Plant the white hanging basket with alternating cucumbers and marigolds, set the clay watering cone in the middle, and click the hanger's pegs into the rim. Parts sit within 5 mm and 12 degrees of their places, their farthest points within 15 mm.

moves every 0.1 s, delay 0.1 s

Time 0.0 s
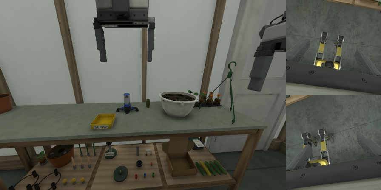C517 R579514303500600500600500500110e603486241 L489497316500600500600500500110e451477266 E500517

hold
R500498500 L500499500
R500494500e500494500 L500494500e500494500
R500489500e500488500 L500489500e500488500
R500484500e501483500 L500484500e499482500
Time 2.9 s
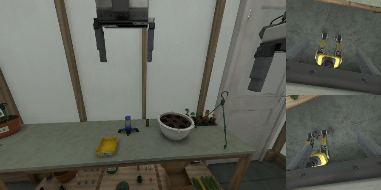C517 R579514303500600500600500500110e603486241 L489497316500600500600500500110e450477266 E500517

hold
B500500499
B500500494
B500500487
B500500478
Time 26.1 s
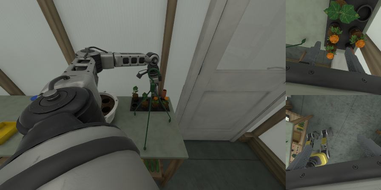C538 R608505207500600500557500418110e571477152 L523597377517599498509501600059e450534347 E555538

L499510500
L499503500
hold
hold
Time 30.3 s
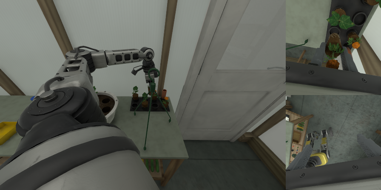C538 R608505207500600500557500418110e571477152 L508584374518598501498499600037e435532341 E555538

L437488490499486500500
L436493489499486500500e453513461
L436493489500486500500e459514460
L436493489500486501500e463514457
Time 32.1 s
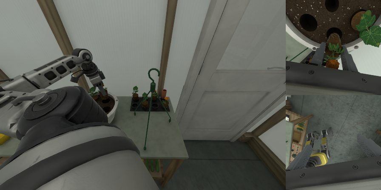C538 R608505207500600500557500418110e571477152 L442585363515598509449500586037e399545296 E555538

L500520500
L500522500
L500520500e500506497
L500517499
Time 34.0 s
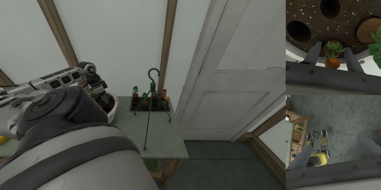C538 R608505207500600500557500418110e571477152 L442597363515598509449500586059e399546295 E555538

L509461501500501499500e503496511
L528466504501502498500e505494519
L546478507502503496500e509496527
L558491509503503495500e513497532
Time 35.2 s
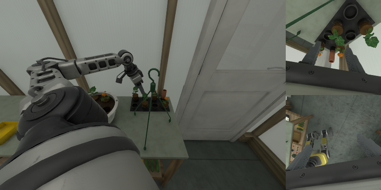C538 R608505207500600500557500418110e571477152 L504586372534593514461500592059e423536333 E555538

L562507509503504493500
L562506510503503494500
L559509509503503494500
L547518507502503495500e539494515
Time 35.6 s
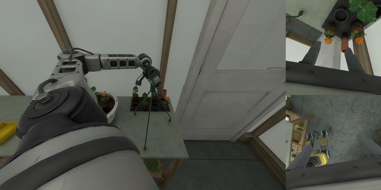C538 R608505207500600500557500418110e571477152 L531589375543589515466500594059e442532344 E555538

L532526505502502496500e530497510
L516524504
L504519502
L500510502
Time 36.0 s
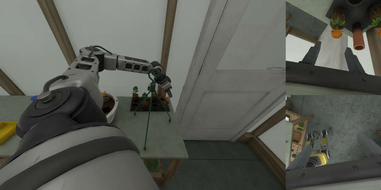C538 R608505207500600500557500418110e571477152 L543598377547587516468500595059e450531347 E555538

hold
hold
L499500500
L499501500
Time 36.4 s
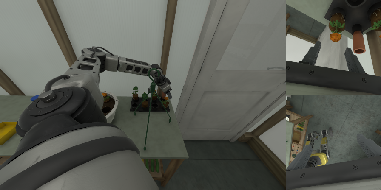C538 R608505207500600500557500418110e571477152 L543600377547587516468500595059e451532347 E555538

L499507500
L498515500
L499524500
L499530500
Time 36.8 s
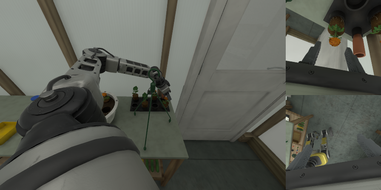C538 R608505207500600500557500418110e571477152 L542606377547587516468500595059e452533347 E555538

L500528500
L500523500
L500518500
L500514500
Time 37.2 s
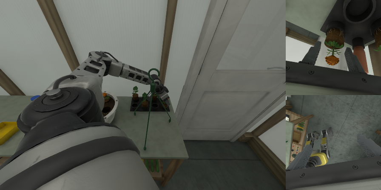C538 R608505207500600500557500418110e571477152 L542617377547587516468500595059e455536348 E555538

hold
L499502500
hold
hold
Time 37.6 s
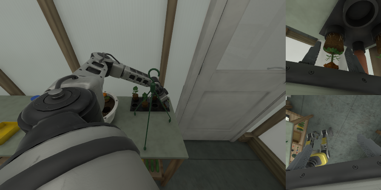C538 R608505207500600500557500418110e571477152 L542619377547587516468500595059e456537348 E555538

L500500500500500500497
L500500500500500500496
L500500500500500500497
hold
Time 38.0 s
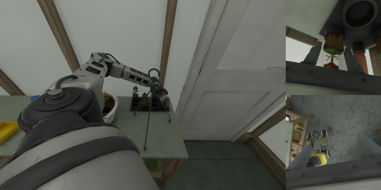C538 R608505207500600500557500418110e571477152 L542619377547587516468500595053e456537348 E555538

L500500500500500500497
hold
L500500500500500500497
hold
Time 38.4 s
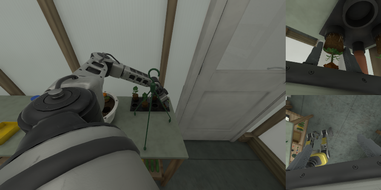C538 R608505207500600500557500418110e571477152 L542619377547587516468500595047e456537348 E555538

L500500500500500500497
hold
hold
L500500500500500500497
hold
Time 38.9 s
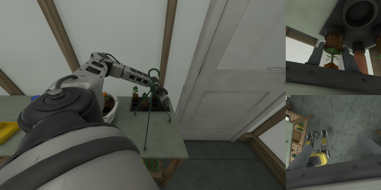C538 R608505207500600500557500418110e571477152 L542619377547587516468500595043e456537348 E555538

hold
L500500500500500500497
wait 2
L500490500500500500497
L500479500
L499463499500501500500
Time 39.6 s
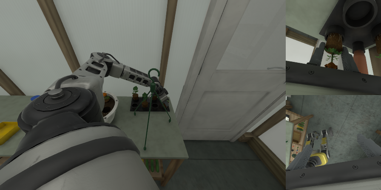C538 R608505207500600500557500418110e571477152 L542616377547587516468500595039e454536348 E555538

L497451498500502500500
L488444494500506500497
L477445489500511500496
L463454482499517500508
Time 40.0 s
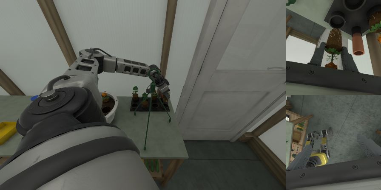C538 R608505207500600500557500418110e571477152 L538595375548586513474499597038e442532344 E555538

L452465477499522500508
L445478473500526500500
L441488471500528500500e458515469
L439494470499528500500e462519467
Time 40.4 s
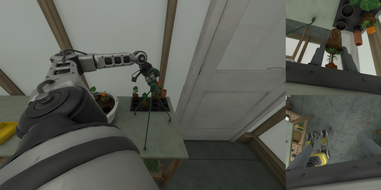C538 R608505207500600500557500418110e571477152 L517581365550587497508499600037e423536332 E555538

L439495470499529500500e469519468
L438495470500529501500e473514468
L437496471500529501500e476512468
L437496471499528501500e480512469
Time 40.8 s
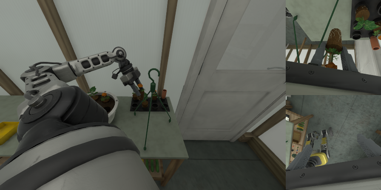C538 R608505207500600500557500418110e571477152 L490578352544587477548499588037e410543318 E555538

L437495471499528500500e481505468
L436495471499529500500e480488467
L435495471500529501500e481471467
L436495472500529501500e483463466
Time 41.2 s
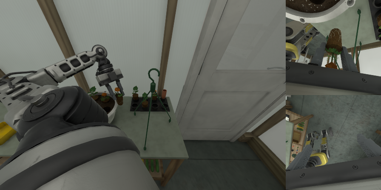C538 R608505207500600500557500418110e571477152 L463576340531586461579499561037e401539303 E555538

L438497473499528501500e488460467
L446507478499524501500e493458471
L459517484500518501500e498464480
L477520491500510501500e501475491
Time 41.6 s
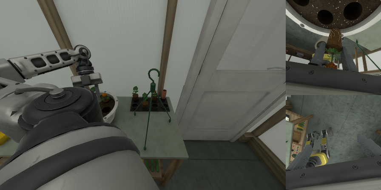C538 R608505207500600500557500418110e571477152 L439577329514586452596500527037e398523291 E555538

L491519497e502490501
L498511500500501500500e501498502
hold
L500500500
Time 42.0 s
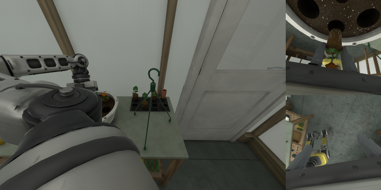C538 R608505207500600500557500418110e571477152 L435584328511586451598500521037e398520291 E555538

hold
L500501500
L500507500
L500514500
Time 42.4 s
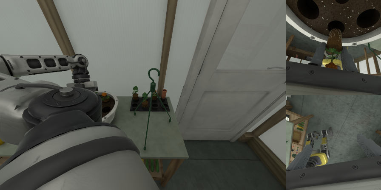C538 R608505207500600500557500418110e571477152 L435585328511587451598500521037e398520291 E555538

L500520500
L500522500
L500520500
L500517500
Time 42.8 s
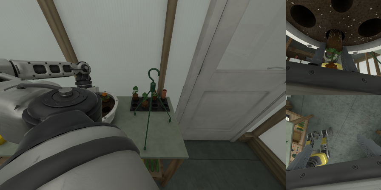C538 R608505207500600500557500418110e571477152 L435594328511586451598500521037e399522294 E555538

L499514501
L499510501
L500505500
hold
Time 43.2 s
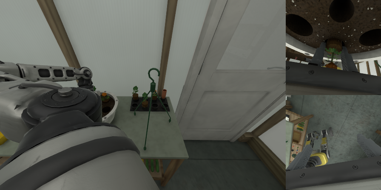C538 R608505207500600500557500418110e571477152 L434598328511587451598500521037e399523295 E555538

hold
L500500500
L500500500500500500519
hold
hold
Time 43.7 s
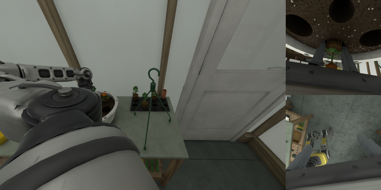C538 R608505207500600500557500418110e571477152 L434598328511587451598500521056e399523295 E555538

hold
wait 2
L500492500500500500503
L500482500e499499495
L501469501501500500500
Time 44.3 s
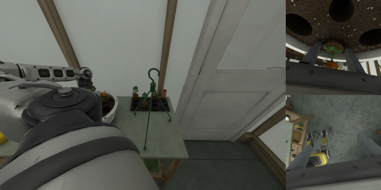C538 R608505207500600500557500418110e571477152 L434596328511587451598500521059e398523294 E555538

L504460506502501500500
L514461519508503501500
L523469534514505502500
L531485545518507502500
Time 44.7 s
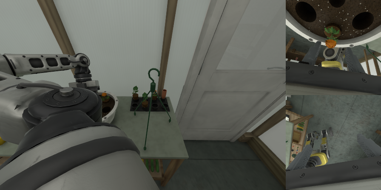C538 R608505207500600500557500418110e571477152 L438580334508591459598499518059e399520295 E555538

L535501551521509502500e511510535
L537508553522509502500
L537509554522508501500
L537510554523508500500
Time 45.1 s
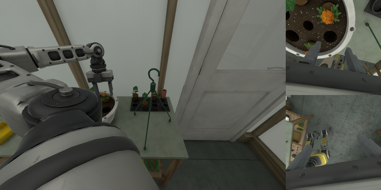C538 R608505207500600500557500418110e571477152 L453580355502599487600499506059e405523310 E555538

L538509554523509500500
L539508554523509499500e520510530
L539508555523509498500e520510527
L539508554523509498500e520511525
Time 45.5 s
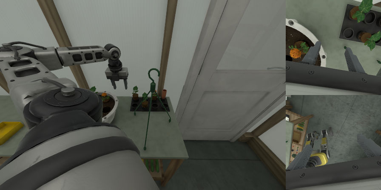C538 R608505207500600500557500418110e571477152 L470584378503598520600498492059e413526323 E555538

L537510551522508498500
L530517541518506498500
L520526527512505499500
L510525514507503499500
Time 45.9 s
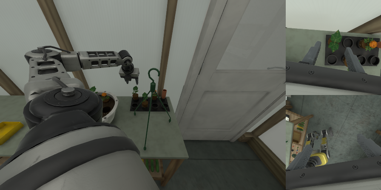C538 R608505207500600500557500418110e571477152 L484590398509589545598500482059e422530332 E555538

L502520505
L499511501
hold
hold
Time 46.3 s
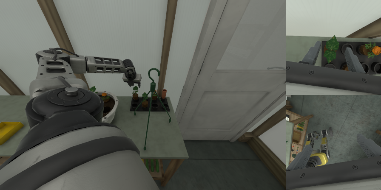C538 R608505207500600500557500418110e571477152 L485597400510587549598500480059e423530333 E555538

hold
L499508499
L499518499
L499529499
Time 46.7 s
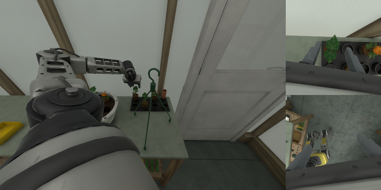C538 R608505207500600500557500418110e571477152 L485600400510587549598500480059e423531333 E555538

L500535500
L500534500
L500528500
L500521500
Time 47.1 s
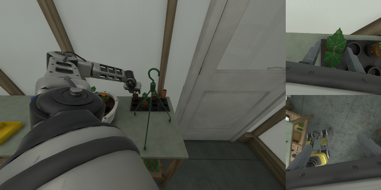C538 R608505207500600500557500418110e571477152 L485614400510587549598500480059e427533336 E555538

L500516499
L500508500
hold
hold
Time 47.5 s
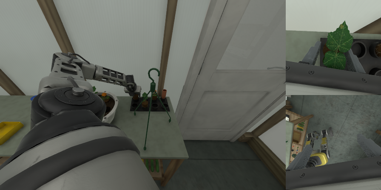C538 R608505207500600500557500418110e571477152 L485618400510587549598500480059e429534337 E555538

L500500500500500500497
hold
L500500500500500500497
hold
L500500500500500500497
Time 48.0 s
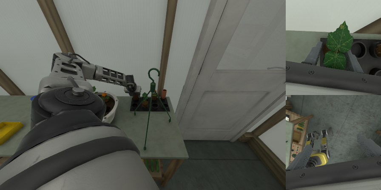C538 R608505207500600500557500418110e571477152 L485618400510587549598500480053e429534337 E555538

hold
L500500500500500500497
hold
L500500500500500500497
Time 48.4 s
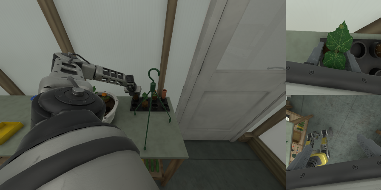C538 R608505207500600500557500418110e571477152 L485618400510587549598500480047e429534337 E555538

hold
hold
L500500500500500500497
hold
hold
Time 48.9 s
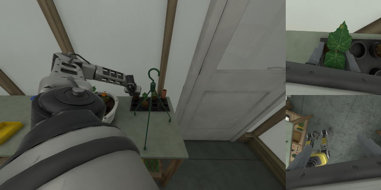C538 R608505207500600500557500418110e571477152 L485618400510587549598500480043e429534337 E555538

L500500500500500500497
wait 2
L500491500500500500497
L500481500
L500467500
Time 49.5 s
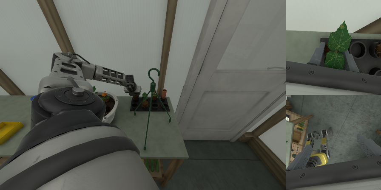C538 R608505207500600500557500418110e571477152 L485616400510587549598500480039e427533336 E555538

L499456499
L497446497500497500497
L492443494500493500496
L482445486500485500508e483495485
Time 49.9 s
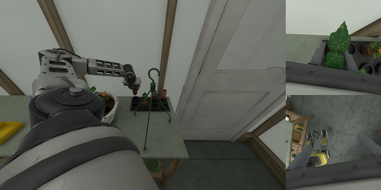C538 R608505207500600500557500418110e571477152 L484596399509587549599500483038e421529331 E555538

L472451478500477500508e482498483
L463462470500469500500
L457473464500464501500
L454482461500461501500
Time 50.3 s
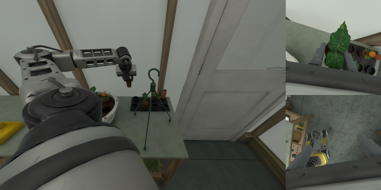C538 R608505207500600500557500418110e571477152 L471577388490587549598499520037e413527323 E555538

L454486460499460500500
L454488460499460500500
L454489459499460500500e488486478
L455489458500460500500e488473472
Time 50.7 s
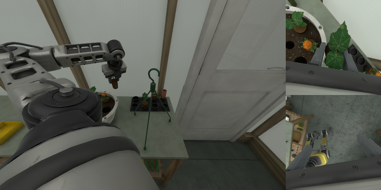C538 R608505207500600500557500418110e571477152 L451570371465587535571500571037e407523314 E555538

L456488457500461501500e492461468
L456487457499461501500e496455464
L457488458500460500500e497463462
L459492458500460500500e495478462
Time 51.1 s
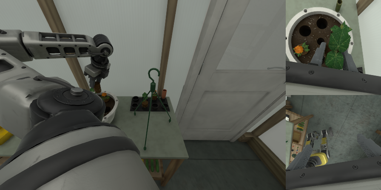C538 R608505207500600500557500418110e571477152 L432565352451587510520500598037e404506298 E555538

L461499459500462500500e494491465
L467514465500468500500
L474529473499476500500
L484537484499485500500
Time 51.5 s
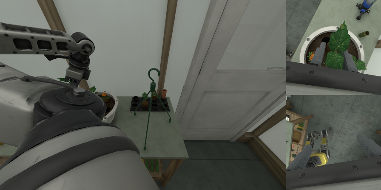C538 R608505207500600500557500418110e571477152 L416568336453587484468500595037e402504286 E555538

L493538493500493500500
L499531498e498510508
L501521500
L500510500
